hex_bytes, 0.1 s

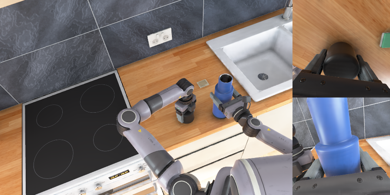R 193 867 667, -41 0 91, 91 1 41, 76. L 36 987 643, 1 100 1, 71 -1 70, 74. Camera 1014, -13 78 61, 99 16 0

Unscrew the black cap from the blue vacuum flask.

8008008008008008004C2800800800800800800006
